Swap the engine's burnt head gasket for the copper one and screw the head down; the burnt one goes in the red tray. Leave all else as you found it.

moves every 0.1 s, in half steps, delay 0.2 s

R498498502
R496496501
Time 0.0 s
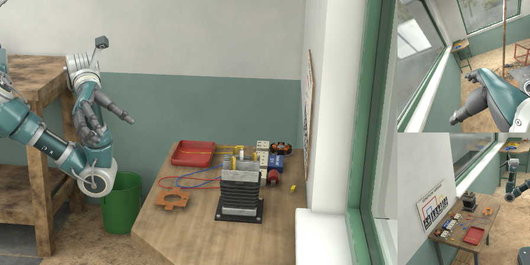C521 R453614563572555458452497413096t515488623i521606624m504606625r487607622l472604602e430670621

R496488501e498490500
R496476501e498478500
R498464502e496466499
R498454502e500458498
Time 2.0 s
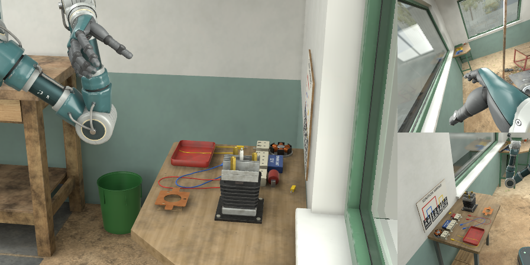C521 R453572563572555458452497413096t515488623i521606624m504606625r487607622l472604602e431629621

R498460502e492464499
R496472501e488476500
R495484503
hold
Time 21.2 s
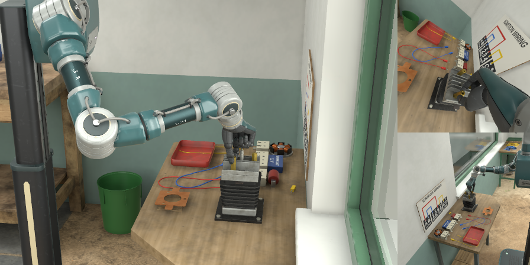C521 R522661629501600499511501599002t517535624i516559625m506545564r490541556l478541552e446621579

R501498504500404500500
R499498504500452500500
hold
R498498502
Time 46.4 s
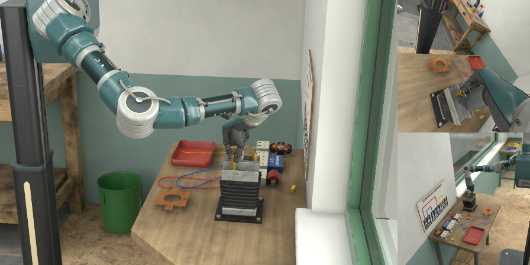C521 R523661629500600501450499587004t517534624i516560625m506545563r490543556l478542551e460614585

R496498499500624500500t500498500i499502500
R496496503502624500500
R497496505502620498500i500501500e412548495
R499498504500620498500t500499500i500501500m500501503r500499502l500499501e423566528
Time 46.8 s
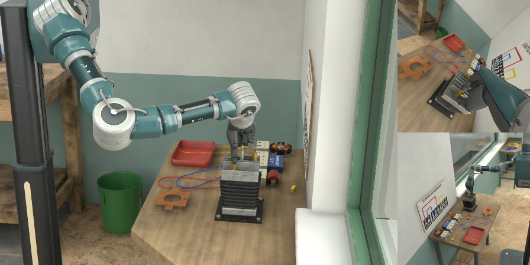C521 R523661628499600500527501596007t517532624i515562625m506545563r490543556l478542551e442619575

R498500502500620498500t499499500m500500505r500498506l501498505
R498498502500622498500t499499500m500499504e460562559
R498498502500624500500m500500503
R496498503498626500500m500500502r500500502l500500502
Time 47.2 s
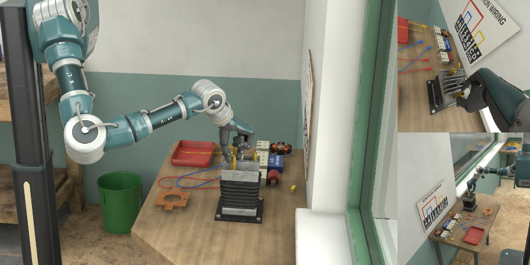C521 R522660629500600500590500544009t516530624i515564625m506545567r490541560l478540554e429632582

R498498502498626500500m500500502r500500502
R496500503498626500500m500500502r500500502l500499502
R496500503498628502500m500500502r500500502l501499503e553526623
R494498503498616502500t499499500m500500502r500500502l500500502e560506602
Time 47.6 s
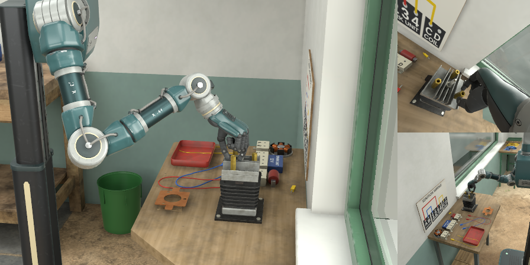C521 R522660629500600501591500459009t516530624i515564625m506544569r490541563l478540557e432644605

R495498505496592503500m500500502r500500502l500500502
R496498503496560503500m500500502
R496500503498528502500m500500502
R496498503498508500500
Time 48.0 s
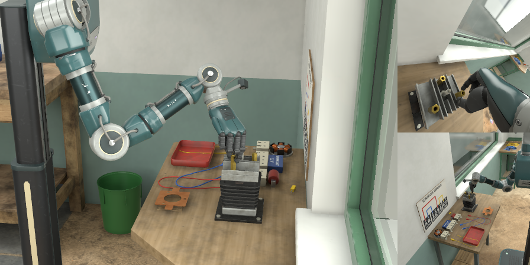C521 R522660629500600500541500409010t515529624i515564625m507544572r490541565l478539559e442644622

Rm500500502
hold
Rt500504500i500495500
R498500502500498500500
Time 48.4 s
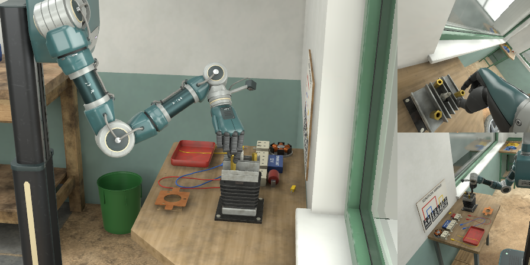C521 R522660629500600500534500406010t515529624i515564625m507544574r490541566l478539560e442644623

R498500502500496500500t500504500i501495500
R496500503500494500500t500504500i500500499
R496498503500482500500t500502499i501495498
R498498502500462500500t500506498i501490497m500499497r500500498l501501498
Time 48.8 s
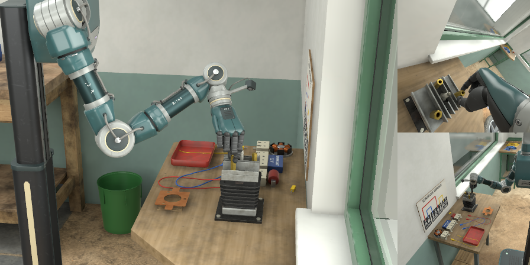C521 R522660629500600500536500407004t515534624i516561626m507544574r490541566l478539560e442644623

R498498500500434500500t501507498i502488497m500500497r500500497e469500432
R500498502500402500500t501507498m500500497l501501497
R500498502500382500500t501508498m500500497r500500497
R500498502500376498500t501510497i502489496m500500497r500500497l501500498e454462374
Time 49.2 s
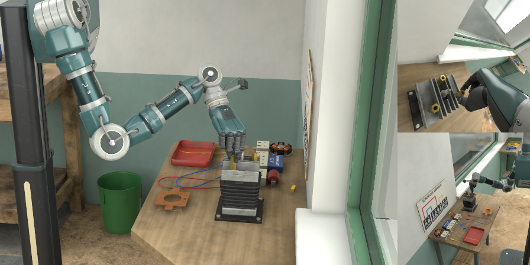C521 R522660629499600499573500431002t516535624i516559625m507544572r490541563l479540558e436644610

R501498504502374498500t501511496i502488496m500500497l500500498
R501498504502374500500t501513495i502487495m500500497r500500497l500500498
R501498504502376500500t501514495i502485495m500500497l500500498
R501498504502382500500t501515495i502484494m500500497r500501497l500501498
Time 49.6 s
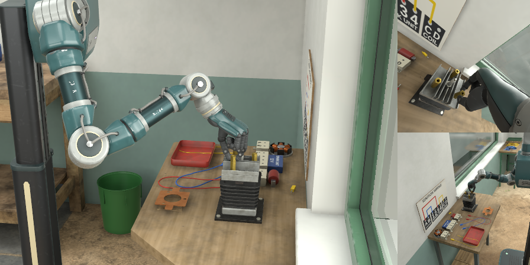C521 R522660629500600499600500502002t516535624i516559625m507544568r490541561l479540555e430634586

R501498504502384500500m500500497l500501498
R499500504502386500500m500500497r500501498l500501498e556446471
R498500502502386500500
R498500502500382502500
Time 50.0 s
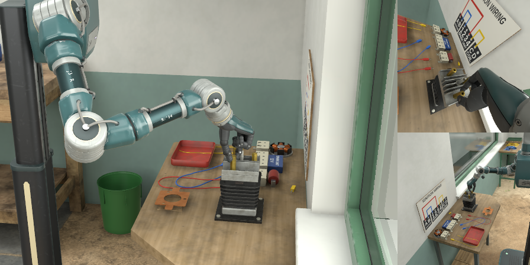C521 R522661629500600499557501582002t515534624i516557625m507544564r490542557l478541552e437621574

R498500502500376502500m500501499r500501499l500501499
R498500502500374502500
R499500504500374500500
R499500504500384500500e588464559
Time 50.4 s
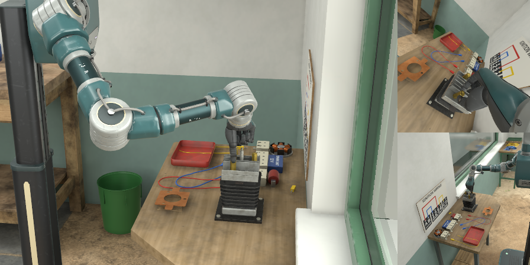C521 R522660629500600500487500599002t516534624i516558625m507545563r490542556l478542551e455616581

R497500505498402502500e573450543
R496498501498440502500e548456521
R496496501
R496496501498494500500
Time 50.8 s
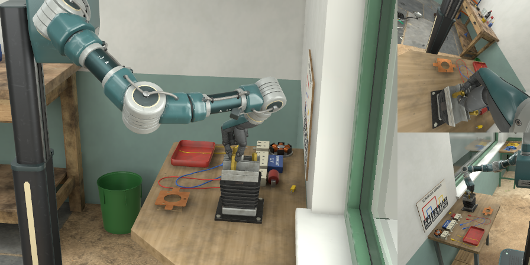C521 R523660629500600501423500564002t516534624i516558625m507545562r490542556l478542551e469607589

hold
hold
hold
R499500504500508500500t500508498i501492498
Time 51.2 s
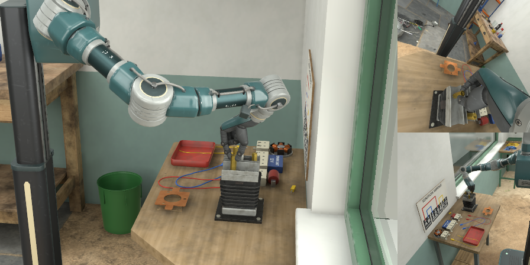C521 R522660629500600500420500560002t516534624i516558625m507545562r490542556l478542551e470607589

R500502502500524500500t499500500i500499500
R500502502500562500500t500499500i500501500e466510465
R498502500500600500500t500498500i500501500
R498500498500620500500t500498500i500502500
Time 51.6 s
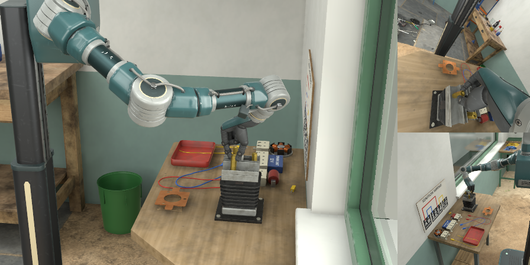C521 R523660629500600500428500569004t516533624i516559626m507545562r490542556l478542551e467608586

R496498499500622500500t500498500i499502500
R498496502500608500500
R499496504502586498500i500502500m500500501r500500501l500500501
R499498504502550498500m500500502r500498502l500499501e464494475
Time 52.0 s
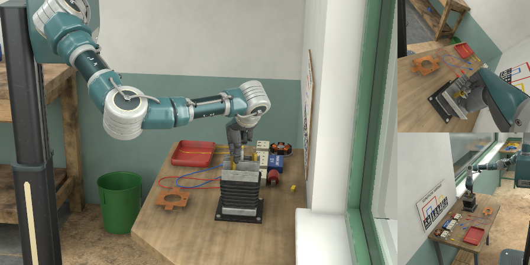C521 R523661629499600500501500600008t515531624i515561626m507545562r490542556l478542551e450611573

Ri500502500m500497504r500497503l501498504
Rm500498504r500497503l500499503
R498500502500500500500m500499504r500500502l500500503
Rr500500502l500500502
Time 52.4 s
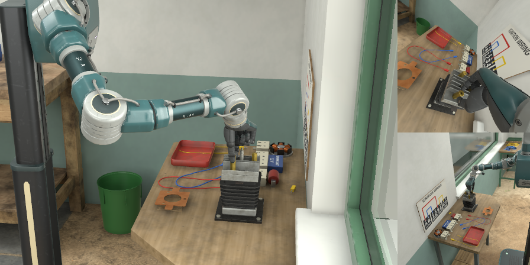C521 R523660629500600500531500595008t515530624i515563626m507543566r490540558l478541554e445610570

R496498503m500500502
Rm499500502r500500502
Rl501499501
R498500502r500501501
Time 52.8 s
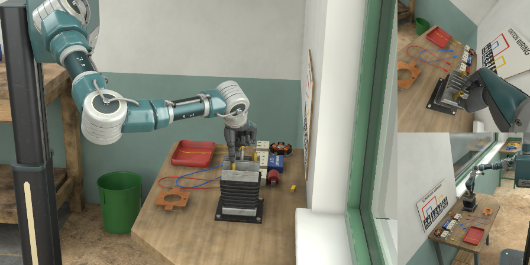C521 R523660629500600501531499595009t515530624i515564626m507543569r490540561l478541556e445610570

R498500500m500501502r500501501
Rt500499500m500500502r500500502l500500501
Rm500500502
Rm500500502r500500502l500500502
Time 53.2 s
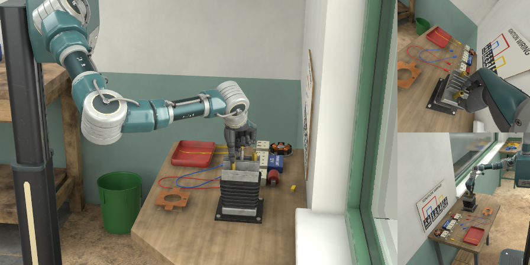C521 R523660629500600501531500595009t515530624i515564626m506543571r490540563l479540557e445610570

Rm500500502r500500502
R496500503t500504500i501494500m500500502l501499502
R494500499498498500500
R494500499498496500500t499504500
R496500501500494500500t499500500
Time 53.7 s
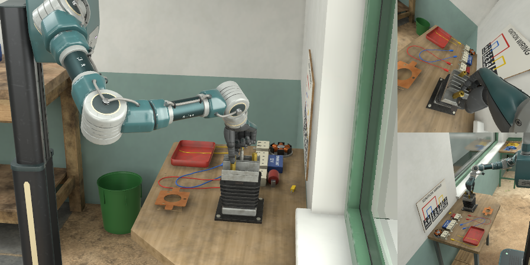C521 R522661629500600500530500595005t515532624i516560626m506543574r491540566l479539560e445610570

R498500502500482500500t501505499i501493498m500500499l500500499
R498500502500460498500t502507498i501491497m500500497r500500497l500500497
R498500502500434500500
R496500503500410500500t501507498i501492497m500500497r500500497l501500497
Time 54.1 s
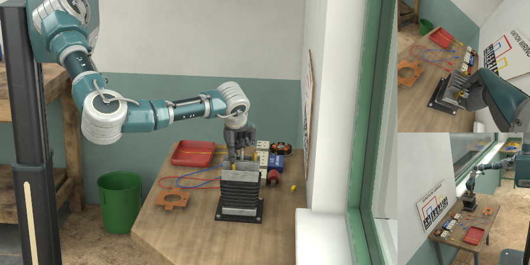C521 R522661628500600500521500598003t515533624i516558626m506543573r491540566l479539559e447610571

R496500503500396500500t501507498i501491497m500500497r500500497l501501497
R496500503500392500500m500500497
R496498503498402500500t501508498m500500497r499500497l500500498
R496498501498420500500t502508498m500500497r499500497l500500498
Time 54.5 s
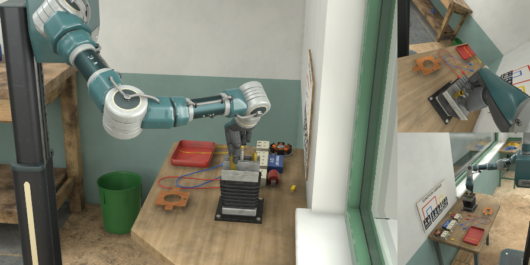C521 R522661629500600501458499591002t515534624i516557625m506543569r491540561l479539555e462609582

R496498501498446500500m500500497l500500498
R496496501i501491497m500500497r500501498l500501498
R496494499500494500500t502509497m500500497
Rt502510497i502489497m500501498l500501499
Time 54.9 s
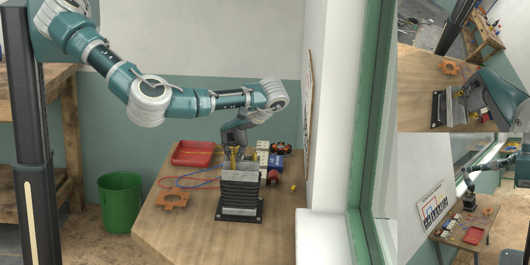C521 R522661629500600500420500560001t515534624i516557625m507544566r490540558l479540553e469607589

R498496500t503512497i502487496r500501499l500501499
Rt504513496i503485495m500501499
Rt504514495i503484493r500502499l500501499
Rt502507498i501492497r500501500
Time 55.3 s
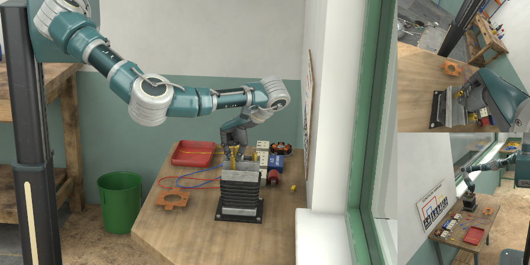C521 R522660629500600501419499559001t514535624i516557626m507544563r490541557l478541551e469606589

R498498500500504498500t500499500i499500500r500499501l500499500
R498500498500506498500t500499500i500501500m500499501l500499501
R496500501500510500500t500498500i500502500
R498500500498526500500t501498500i500502500
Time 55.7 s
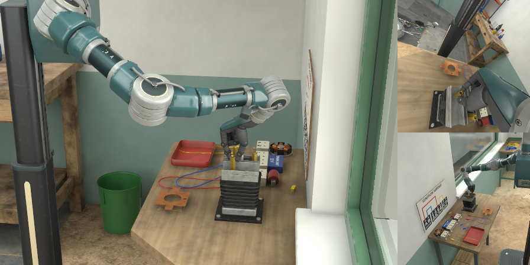C521 R522660629500600501420500560003t514534624i516558626m507545563r490541557l478541551e469607588

R498500502498550500500t501498500i500502500
R498498500500566500500t501495500i499505499m500500502r500500502l501499502e459510460
R498498500502572500500t501496500m500498504r500500506l501499504
R498496502502558498500t501498500m500499507l500499503
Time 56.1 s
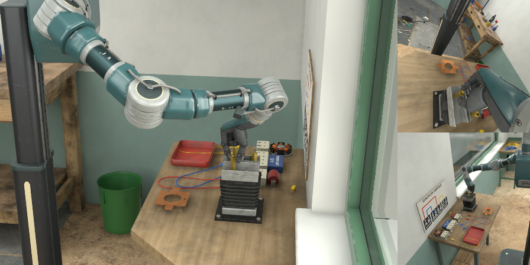C521 R522661628500600500436500577007t514531624i516561626m507544564r490541557l478541552e464608584

R499498504500530498500t501501500i500501500m500500505r500500503l501498503
Ri500499500m500500503r500500502l501499503
Rm500500502r500500502
R498500502500500500500m499500502
